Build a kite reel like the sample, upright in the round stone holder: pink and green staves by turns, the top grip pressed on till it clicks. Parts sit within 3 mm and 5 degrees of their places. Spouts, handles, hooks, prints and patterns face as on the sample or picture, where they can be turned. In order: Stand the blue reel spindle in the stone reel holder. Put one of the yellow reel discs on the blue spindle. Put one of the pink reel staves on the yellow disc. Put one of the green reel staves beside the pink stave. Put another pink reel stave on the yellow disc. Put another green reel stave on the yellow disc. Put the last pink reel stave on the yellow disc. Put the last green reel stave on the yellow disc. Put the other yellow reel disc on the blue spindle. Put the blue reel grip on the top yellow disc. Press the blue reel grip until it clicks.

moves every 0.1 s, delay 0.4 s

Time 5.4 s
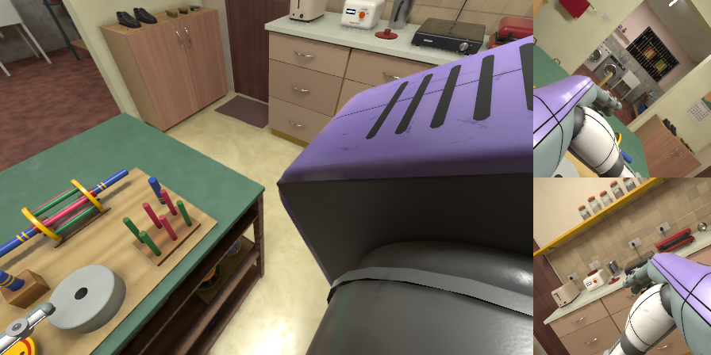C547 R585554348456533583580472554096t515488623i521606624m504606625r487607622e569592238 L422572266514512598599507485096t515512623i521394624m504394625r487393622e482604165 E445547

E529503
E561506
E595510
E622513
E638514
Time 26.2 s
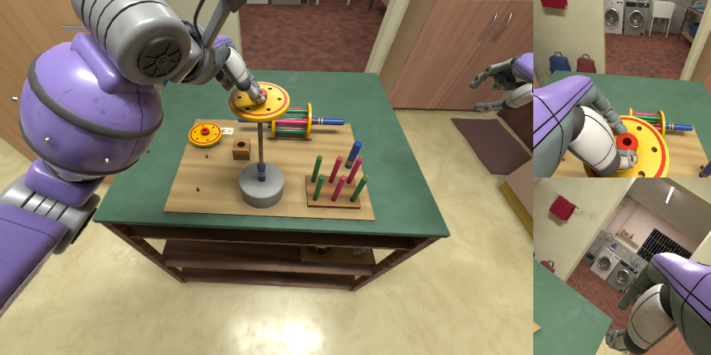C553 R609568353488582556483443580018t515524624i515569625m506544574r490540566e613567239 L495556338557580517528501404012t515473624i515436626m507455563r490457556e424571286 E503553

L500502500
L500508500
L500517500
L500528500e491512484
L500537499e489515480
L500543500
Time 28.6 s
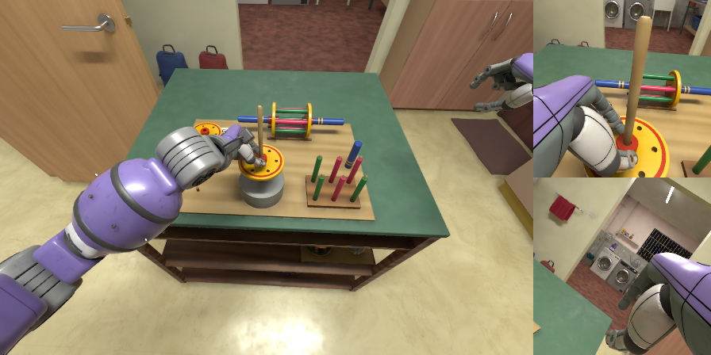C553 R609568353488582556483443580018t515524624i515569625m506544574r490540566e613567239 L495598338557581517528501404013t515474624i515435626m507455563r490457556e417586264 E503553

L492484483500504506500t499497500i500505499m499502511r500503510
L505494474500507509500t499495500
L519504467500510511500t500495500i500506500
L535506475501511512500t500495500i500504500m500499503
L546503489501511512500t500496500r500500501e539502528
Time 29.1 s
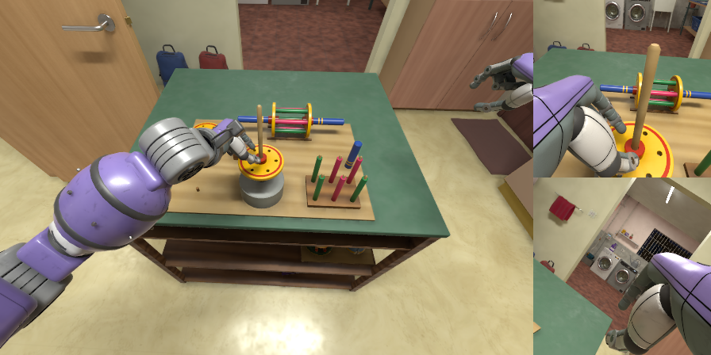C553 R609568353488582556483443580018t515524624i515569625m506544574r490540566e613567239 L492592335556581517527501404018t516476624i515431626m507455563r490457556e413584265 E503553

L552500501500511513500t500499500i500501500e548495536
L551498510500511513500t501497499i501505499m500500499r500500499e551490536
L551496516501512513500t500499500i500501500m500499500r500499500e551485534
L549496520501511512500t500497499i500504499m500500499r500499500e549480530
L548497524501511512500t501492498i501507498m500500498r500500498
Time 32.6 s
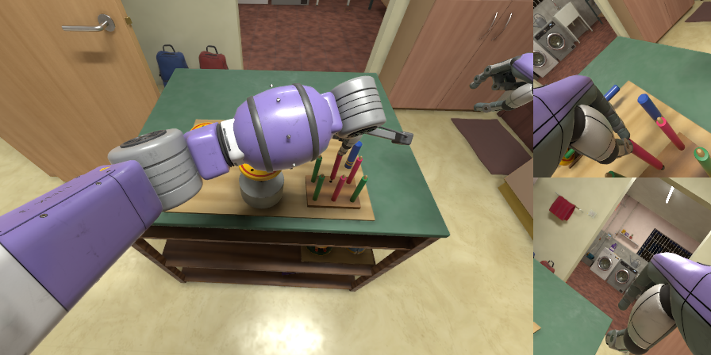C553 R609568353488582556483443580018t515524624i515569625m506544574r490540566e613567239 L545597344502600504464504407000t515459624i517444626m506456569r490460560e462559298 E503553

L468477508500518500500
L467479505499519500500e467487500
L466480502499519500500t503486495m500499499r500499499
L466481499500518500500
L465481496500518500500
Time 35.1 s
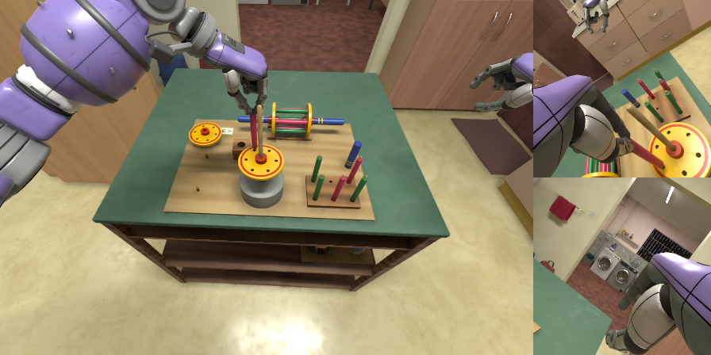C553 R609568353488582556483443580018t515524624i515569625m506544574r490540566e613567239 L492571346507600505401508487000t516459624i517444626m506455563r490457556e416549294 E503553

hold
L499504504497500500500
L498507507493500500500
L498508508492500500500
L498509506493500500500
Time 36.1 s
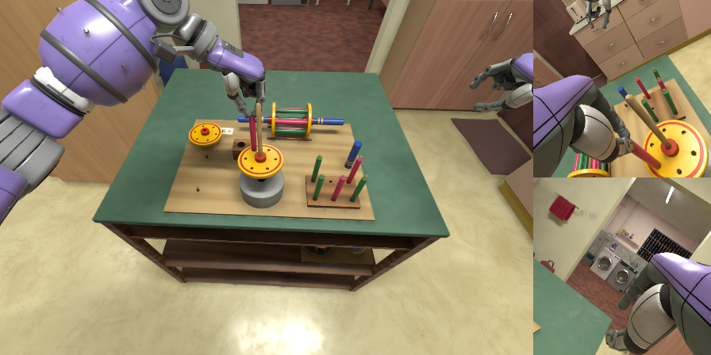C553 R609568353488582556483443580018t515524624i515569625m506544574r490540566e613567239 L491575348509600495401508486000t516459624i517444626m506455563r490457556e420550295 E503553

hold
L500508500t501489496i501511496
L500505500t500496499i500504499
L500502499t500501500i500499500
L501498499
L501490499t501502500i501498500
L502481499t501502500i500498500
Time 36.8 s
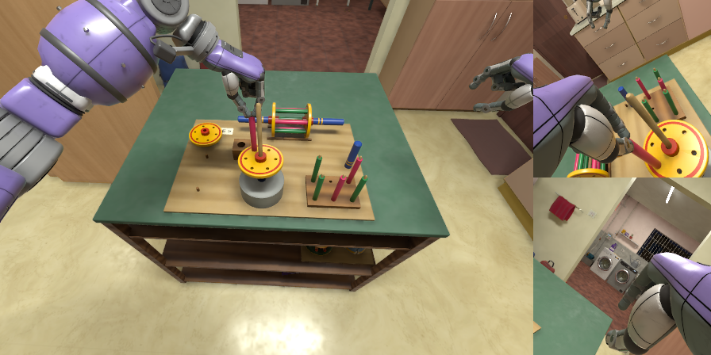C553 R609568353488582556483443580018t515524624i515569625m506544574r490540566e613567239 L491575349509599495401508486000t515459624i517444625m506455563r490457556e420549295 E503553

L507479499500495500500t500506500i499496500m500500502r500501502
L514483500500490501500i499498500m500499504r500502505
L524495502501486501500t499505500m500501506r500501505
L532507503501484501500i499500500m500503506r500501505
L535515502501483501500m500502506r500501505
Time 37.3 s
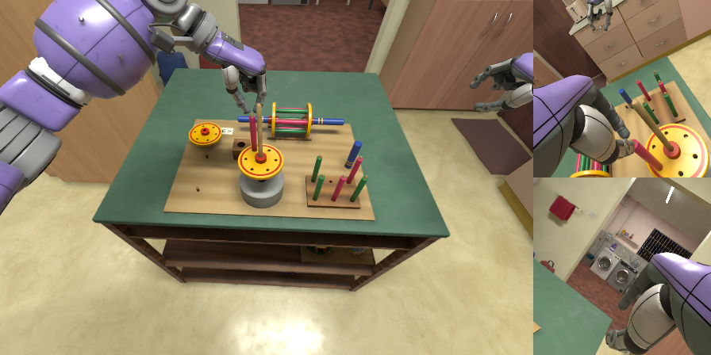C553 R609568353488582556483443580018t515524624i515569625m506544574r490540566e613567239 L492570348508600494401507486000t516461624i517441626m506455563r490457556e420547296 E503553

L534517501501483501500m500500505r500501504
L532519499501483501500r500501503e515506504
L531521497501483501500e516507503
L532523495501483500500m500500501e519510502
L531524494502483500500r500500501
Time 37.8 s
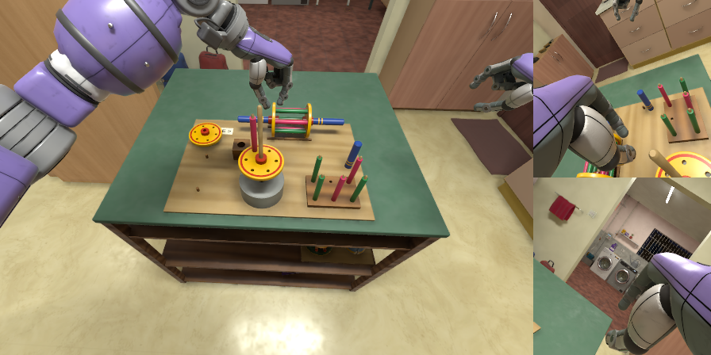C553 R609568353488582556483443580018t515524624i515569625m506544574r490540566e613567239 L505570349507600497408505461004t515467624i516439626m507457570r490459563e425547298 E503553

L528525493502483501500
L526527492501483501500
L522529493501483501500
L518530494501484501500
L511526496501488501500
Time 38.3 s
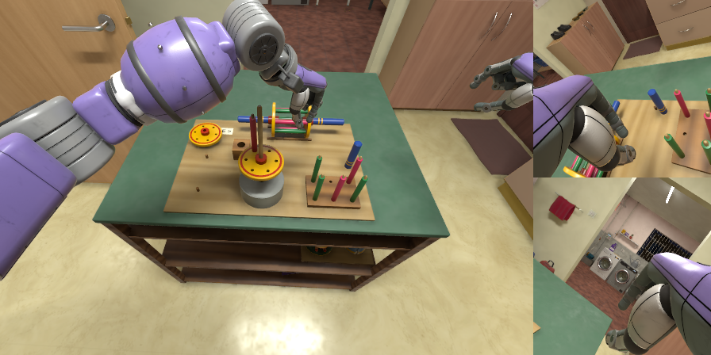C553 R609568353488582556483443580018t515524624i515569625m506544574r490540566e613567239 L522581347505600501424505435005t515467624i515439626m507456574r490460566e435552300 E503553

L504521498500492501500
L500512499500496500500
hold
hold
hold
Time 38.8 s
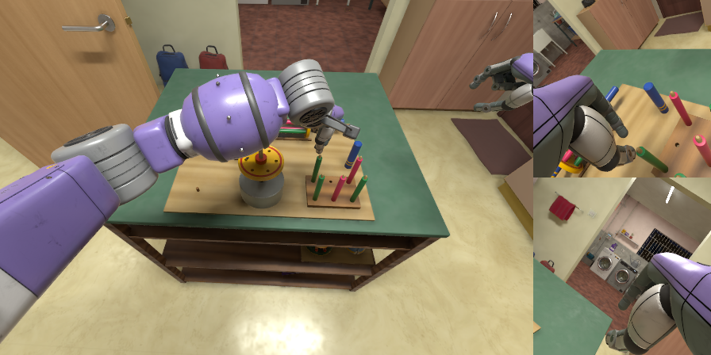C553 R609568353488582556483443580018t515524624i515569625m506544574r490540566e613567239 L533596344502600504446504416005t515467624i515439626m507456574r490460566e447560298 E503553

L500504500
L500509500
L500510500
L500507500t500498500i500504500
L500504500t500496500i501506500
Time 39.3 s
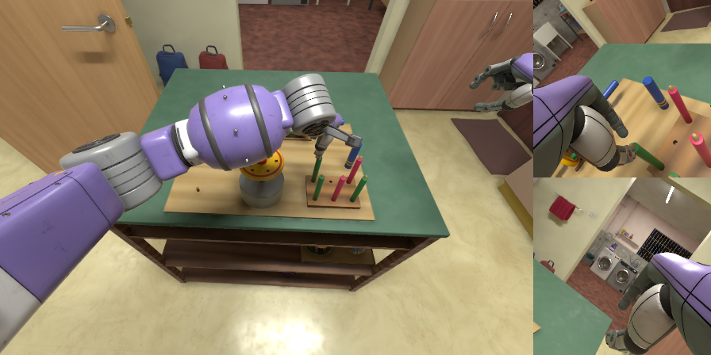C553 R609568353488582556483443580018t515524624i515569625m506544574r490540566e613567239 L533599344502600504449505414005t515467624i515439626m507456574r490460566e448562297 E503553

L500502501t500496500i501506500
Lt500496500i501506500
Lt500496500i501506499
Lt501497499i501505498
Lt501492497i501509496m500500498r500500498
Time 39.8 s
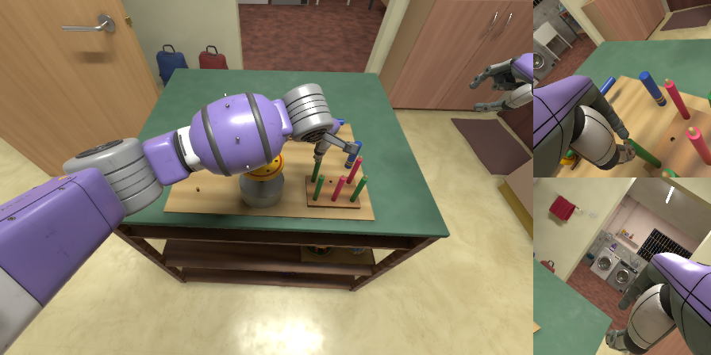C553 R609568353488582556483443580018t515524624i515569625m506544574r490540566e613567239 L533603344502600504449504414000t515465624i516443626m507456574r490460566e448564296 E503553

L500501500t502486494i502513494m500500497r500500497
hold
L500498499t501486495i502514495m500500497r500500497e499496502
L500490499m500500497r500500497
L498481498500498500500t501489497i502512496m500500497
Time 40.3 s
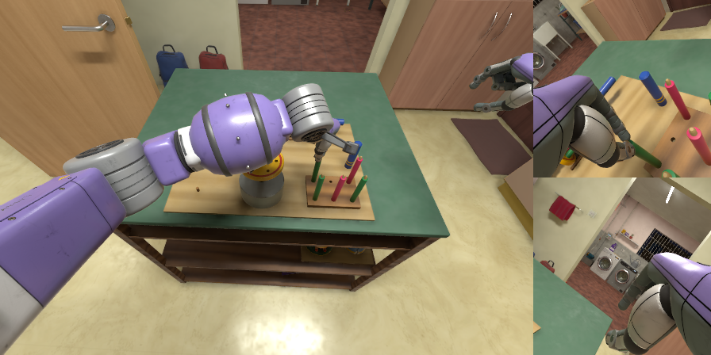C553 R609568353488582556483443580018t515524624i515569625m506544574r490540566e613567239 L533603344502600504449504414000t515464624i516446625m507456573r490460565e448564296 E503553

L492471490500494500500t501493498i501507497m500500497r500500497
L485462481500489500500t502495499i501506498m500500497
L478462474500487500500t502493498m500500497r500499497
L472463470500486501500t502492498i501508497m500500497e485490503
L467466470500486501500t502490497i502510496r500499498e484489503
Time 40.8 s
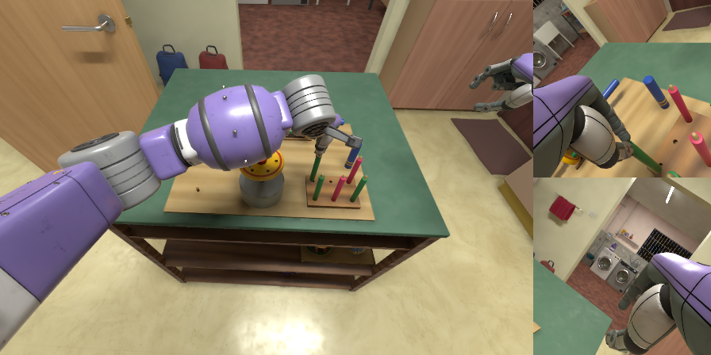C553 R609568353488582556483443580018t515524624i515569625m506544574r490540566e613567238 L531596342502600504453505412000t514463624i516447626m507456568r490459561e446561298 E503553

L463467474499486501500t502489497i502511496m500499498r500499498e482487503
L458469480499486501500t502487496i502512496e475476504
L456470489499486500500t502486495i502513495r500499499e468463504
L453474503499485500500i502514494e462457501
L455481517499486501500m500500499e462457496
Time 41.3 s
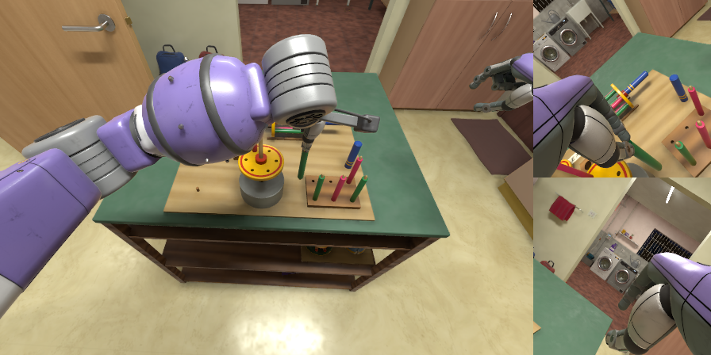C553 R609568353488582556483443580018t515524624i515569625m506544574r490540566e613567239 L518578328502600505474506404000t515463624i516446625m507456564r490458557e440557299 E503553

L461492529499486501500e467464493
L470502533499487500500t502491497i501509497e480481494
L482512524500491500500t502495498i501505498
L492516512500495501500m500500501r500500501
L498512503i501506498
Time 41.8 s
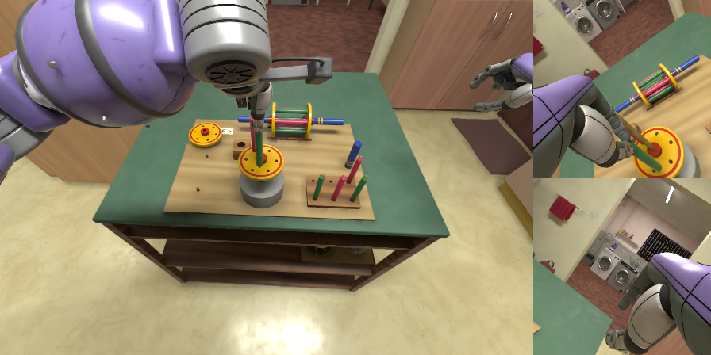C553 R609568353488582556483443580018t515524624i515569625m506544574r490540566e613568239 L494565330500600505500505400000t515462624i516447625m507455563r490457556e423539299 E503553

L500505500501499500500m500500502
Lr500500501
L500500500500500500500
hold
L501501501502500500500
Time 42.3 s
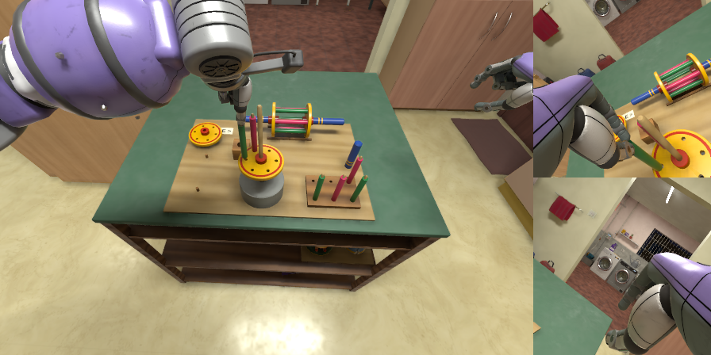C553 R609568353488582556483443580018t515524624i515569625m506544574r490540566e613567239 L487570338499600504512504401000t515463624i516446625m507455563r490457557e417536297 E503553

L502502500504500500500
L501503500
L500504500
L500506500
L500506500
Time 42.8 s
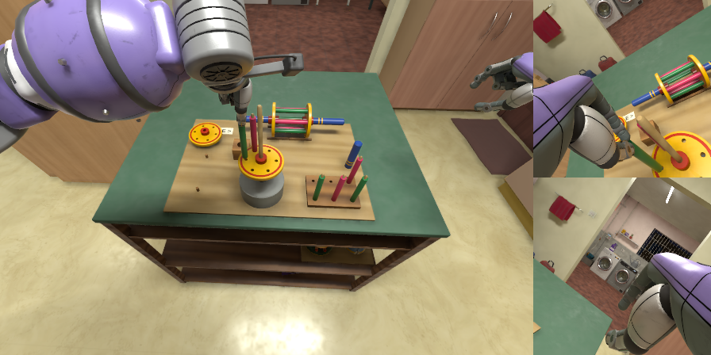C553 R609568353488582556483443580018t515524624i515569625m506544574r490540566e613567239 L488570338499600507512507401000t515463624i516446626m507455565r490457558e417536297 E503553

L500504500
hold
hold
Lt501494499i501507498
Lt501492498i501509497
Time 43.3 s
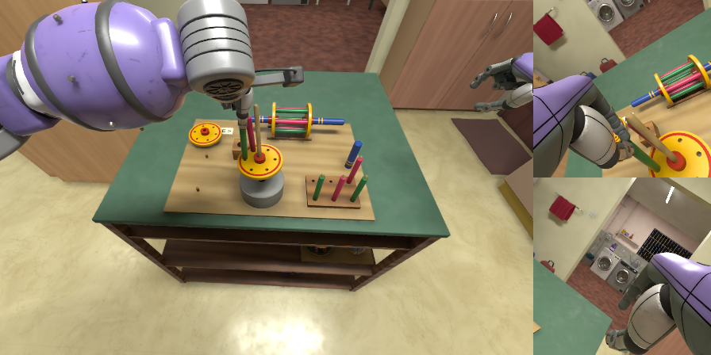C553 R609568353488582556483443580018t515524624i515569625m506544574r490540566e613567239 L488573338499600508512508401000t515463624i516446626m507455565r490457558e417538297 E503553

L497503500499500498500t502490497i502511496m500500499r500500499
L493506501498500496500t502488496i502512495
L493508501497501495500t502487496i502513495
L494509501497500495500m500500499r500500499
L496509501t502486495
L499511500499500499500t502487496
L500511499i503514495
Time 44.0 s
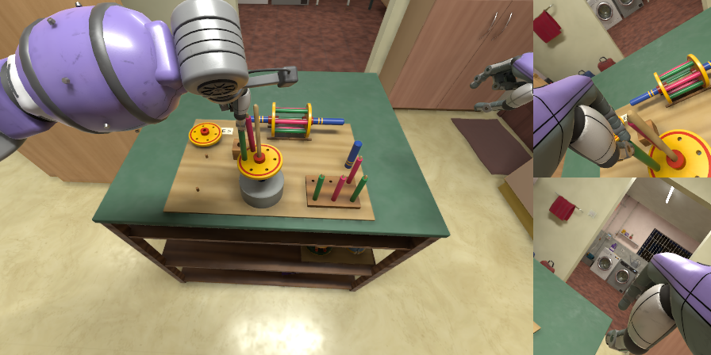C553 R609568353488582556483443580018t515524624i515569625m506544574r490540566e613567239 L487574338502600507513507401000t515463624i516447625m507455564r490457557e415539295 E503553

hold
hold
hold
L500508500t500491497i500511496
L500505500t500497499i500504499
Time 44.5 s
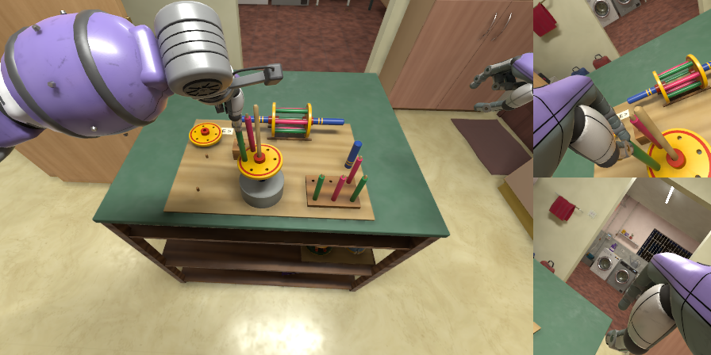C553 R609568353488582556483443580018t515524624i515569625m506544574r490540566e613567239 L485575339507600506513505401000t515462624i516446626m507455563r490457556e412540294 E503553

L501502500t500501500i500499500
L502498500i501499500
L502489500t500502500i500498500e501491502
L502479498t500502500i500498500e502486503
L505475490500501500500t500504500i499494500m500500502r500501502e504486504
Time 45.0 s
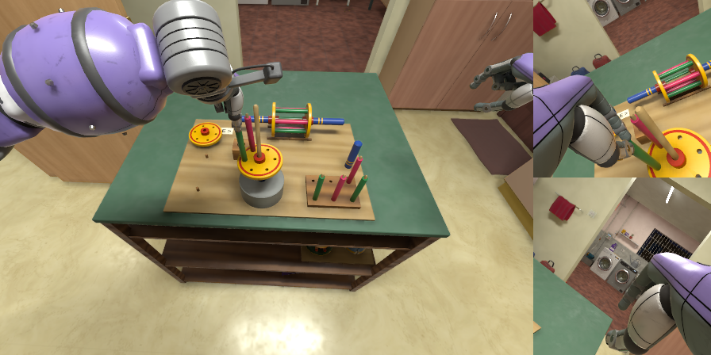C553 R609568353488582556483443580018t515524624i515569625m506544574r490540566e613567239 L485574339507600505513504401000t515462624i518446626m507455563r490457556e412540294 E503553

L511477480500501501500t500503500m500501505r500501505
L522488471500501502500i498496499m500500506r500503506
L532501467500502502500m500500506r500502506e527487514
L540513475m499500506r500501505e534480516
L544519485500501501500m499500502r500500504e541482515
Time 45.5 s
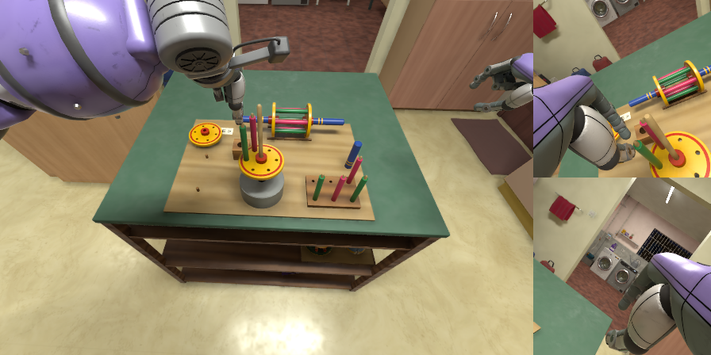C553 R609568353488582556483443580018t515524624i515569625m506544574r490540566e613567239 L487566336507600504512503401003t515466624i518442626m507455564r490458557e413536295 E503553

L545523494499502502500m500500502e545491513
L546524500m500500502e546500510
L545525503500501501500m500500502e545510507
L545524505501502501500e545513503
L545527506500502501500m500501501e544514500
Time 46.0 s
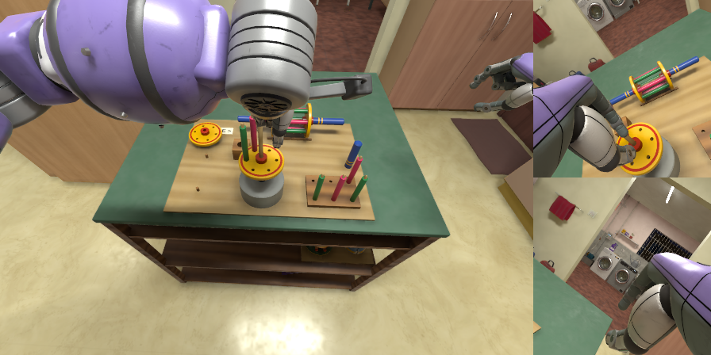C553 R609568353488582556483443580018t515524624i515569625m506544574r490540566e613568239 L507570323504600505509504401005t515467624i516439625m506456572r490460565e429529302 E503553

L544528507500502501500
L541531508501502501500
L536532507e535529491
L525531505500501500500e523533490
L511524503500501500500e509523493
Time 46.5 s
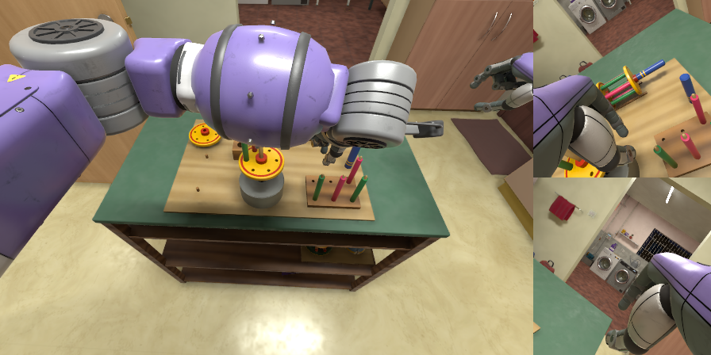C553 R609568353488582556483443580018t515524624i515569625m506544574r490540566e613567239 L531584326501600504506504400005t515467624i516439625m506456574r490460566e454532306 E503553

L503514501
L500505500
hold
hold
L500505500
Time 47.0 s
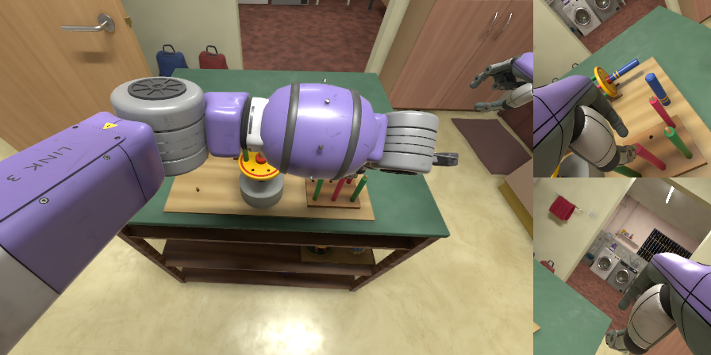C553 R609568353488582556483443580018t515524624i515569625m506544574r490540566e613567239 L545599328499600504504504400004t515467624i516439625m506457575r490460566e470544301 E503553

L500509501e500511497
L500509501e499514496
L500507500t500499500i500501500e499511497
L500505499t500497500i500503500e500507498
L500503500
L500501500t500497500i500504500
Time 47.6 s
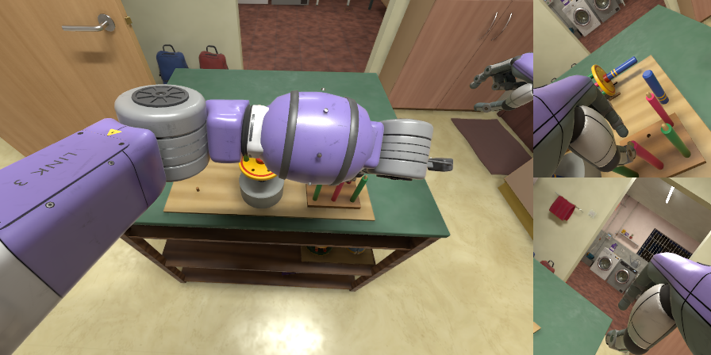C553 R609568353488582556483443580018t515524624i515569625m506544574r490540566e613567239 L545601328500600504504504400004t515467624i516439625m506457575r490460566e470548301 E503553

Lt500497500i500504500
Li500504500
Lt500499500i500499500
Lt500497499i501504499m500500499
Lt501491497i502509496m500500497r500500497
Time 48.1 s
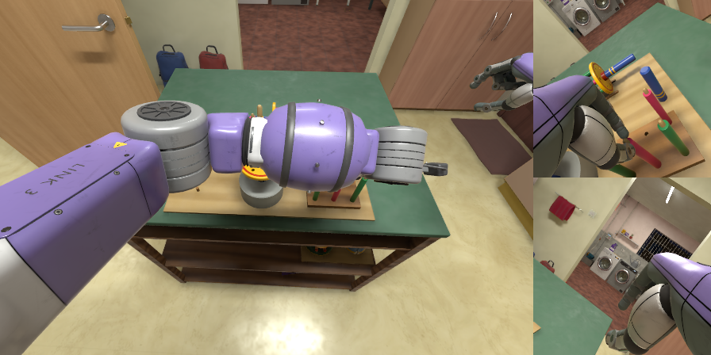C553 R609568353488582556483443580018t515524624i515569625m506544574r490540566e613567239 L545603328500600504504504400000t515464624i516442625m506457574r490460566e470551300 E503553

L500499500t501487496i502514495
L500491500t501488496m500500497r500500497
L498481502500499500500t501488496m500500497r500500497
L491470508500496500500t501490497i502510497m500500497r500500497
L483464514500492500500t501494498i501505498m500500497e490479508
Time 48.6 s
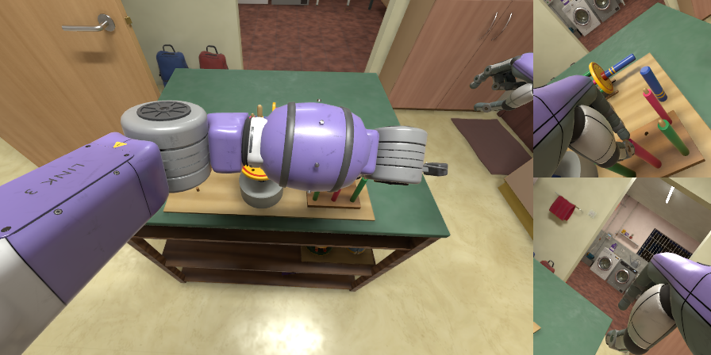C553 R609568353488582556483443580018t515524624i515569625m506544574r490540566e613567239 L545603328500600504504504400000t515462624i517445625m506457573r490460564e470551300 E503553

L473462516500491500500t501495499i501504499m500500497r500500497e483469510
L465463515500490500500m500500497r500499498e475469510
L461466507500490500500m500500497e471476507
L458468499500491501500t501495498i501506498m500499498r500498499e468472506
L456468492500491501500t501493497i501507497m500499498e466461503
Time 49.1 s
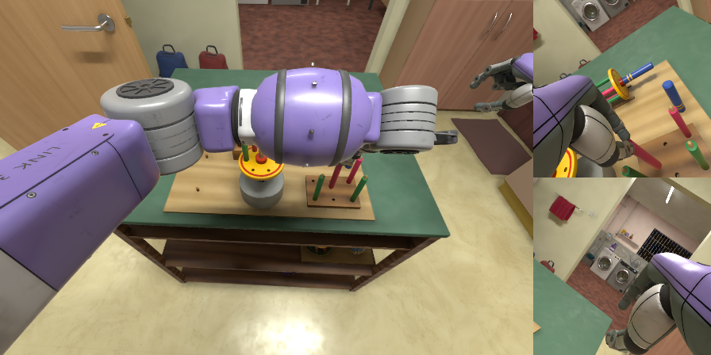C553 R609568353488582556483443580018t515524624i515569625m506544574r490540566e613567239 L539589332500600505512505401000t515462624i517445625m506457568r490460560e468545302 E503553

L455473488499490501500t501492497i501509497m500499498r500499498e465457500
L453476489499490500500t501490497i501509497r500499498e464455495
L452482491499490500500t501489496i501511496e463457490
L454490496500491501500t502487496i502512495m500500499e465464488
L458502500499492501500t502488496e469482490
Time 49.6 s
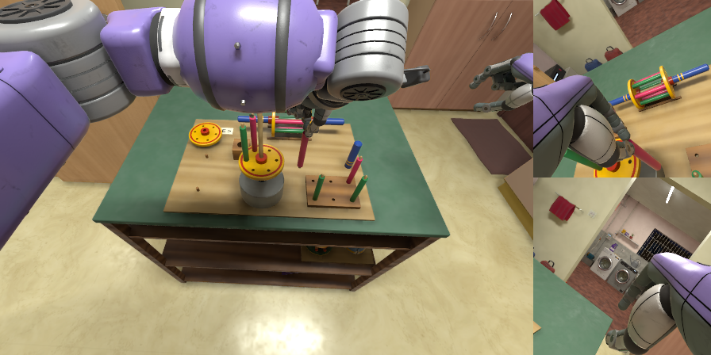C553 R609568353488582556483443580018t515524624i515569625m506544574r490540566e613568239 L517571333499600505529505405000t515462624i517445625m506455565r490458558e451528306 E503553

L474512501499494500500t502489496i502510496e481500495
L489514501500497500500t502488496i502511496
L497512501t502489496i501510496
L500504500500499501500t501494498i500506498
Lt501495499i500505499
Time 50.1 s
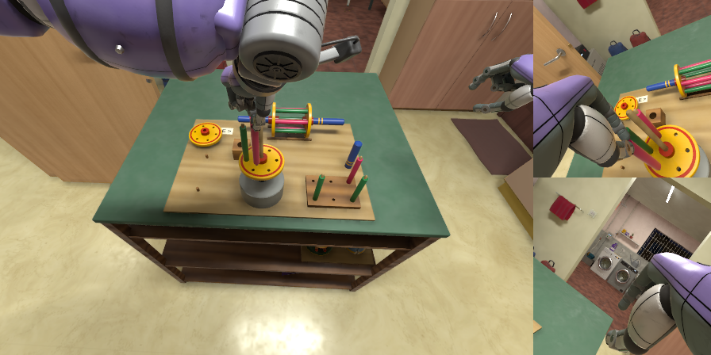C553 R609568353488582556483443580018t515524624i515569625m506544574r490540566e613567238 L493566330498600504545505411000t515462624i517446625m506455563r490457556e432509301 E503553

Lm500500501r500500501
Lm500500502
L501501501501500499500i501506498r500501502
L502502501
L501503501501500499500
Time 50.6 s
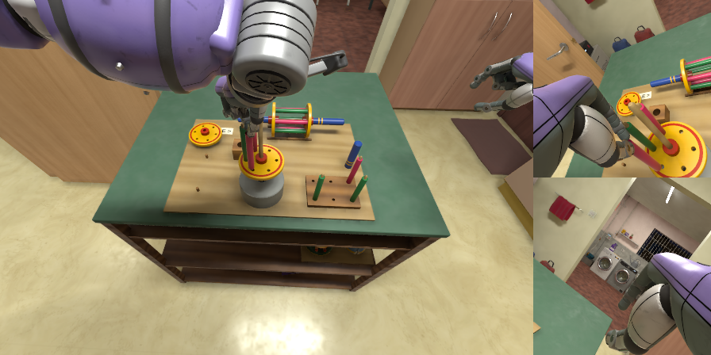C553 R609568353488582556483443580018t515524624i515569625m506544574r490540566e613567239 L492570330498600504547505412000t515462624i516445626m506455563r490457556e430511301 E503553

L501504500
L500506500
L500506500
L500504500
hold
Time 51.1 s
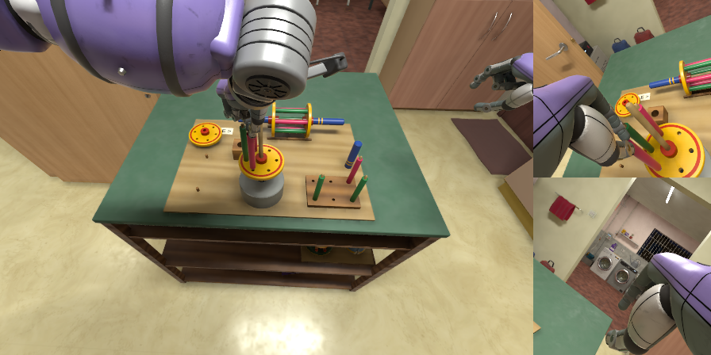C553 R609568353488582556483443580018t515524624i515569625m506544574r490540566e613567239 L492571330499600506547506412000t515462624i516445626m506455565r490458558e430511301 E503553

Lt502494498
Lt501492497i501507497m500500499r500499499
Lt502490496i502509496
L498503497502500499500t502489496i502511496m500500498r500499498
L497506494503500498500t501494498i501507498
L496507494503500498500i501506498
L497508496502500498500t501493498i501507497
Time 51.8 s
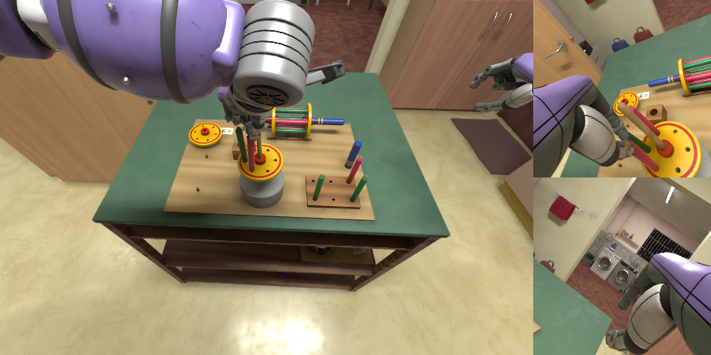C553 R609568353488582556483443580018t515524624i515569625m506544574r490540566e613567239 L492573330499600506547506412000t516462624i516445625m506455565r490458558e430513301 E503553

L498509497501500499500t501491498i501509497
L499510499t501490497i501510497
Lt502489496i502511496
Lt501488496i502513495
hold
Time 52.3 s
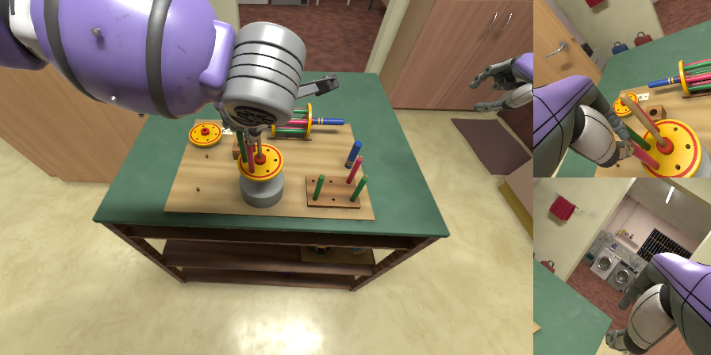C553 R609568353488582556483443580018t515524624i515569625m506544574r490540566e613567239 L491575328502599510547508412000t516462624i517445625m507455563r490457556e428514301 E503553

Li502513495
R499501500t500503500i500497500 Lt501491497i502510496
R490505496498500499500t500506500i500495500 L500507500t500497499i500503499
R480509492494500498500 L500504500t500501500i500499500
R469514487491500498500t500505500i500495500 L500502501i500499500
R461517483489500498500t500503499i500497499 L500497502
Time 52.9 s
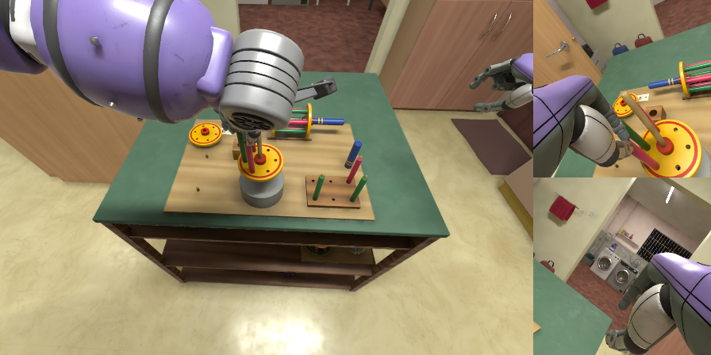C553 R609568353488582556483443580018t515524624i515569625m506544574r490540566e613567239 L491575328502599512547509412000t515461624i516445625m507455563r490457556e428515301 E503553

R457519480487500498500t501513496i502487496m500500498r500500498 L501488502t500501500e499489498
R457518480487500497500t500501500i500498500m500499500r500500499e496505502 L500480502500501500500t500504500i499496500
R457519480487499497500t501511497i502489497m500500498r500500498 L497478502500507501500t500511500i499489500m500499503r500502504
R457520481487499498500t502517493i503483493m500500497r500500497 L492481504500513501500t500512500i499488500m500500505r500501505
R457518481488500498500t500499500i500501500m500500501r500500501 L485485507500517501500m500501508r500501505
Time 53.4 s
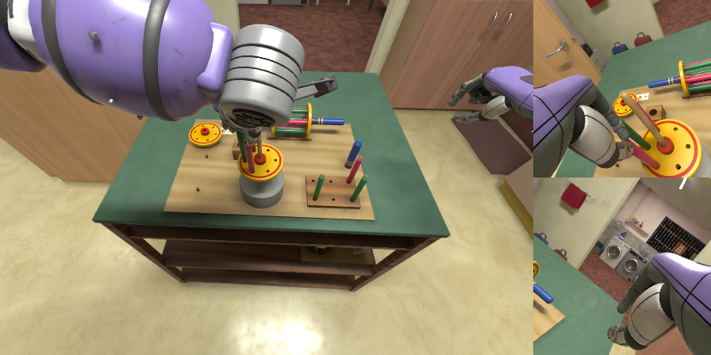C553 R596574347491588546481453587008t515531624i515563625m506544574r490540566e614568235 L491574328502599510547508412000t515463624i516443625m507455563r490457556e428514301 E503553

R457520481488500498500t499491503i498509503m500500502 L479492508500518501500m500501505r500501506
R459524481487500497500 L476497509500518501500
R465527484488500497500 L476500509499517501500t501501501i500499500m500500502r500501504e462503477
R477527490491499498500 L476502509499518501500
R490523496494499499500 L477502509499518501500m500500502
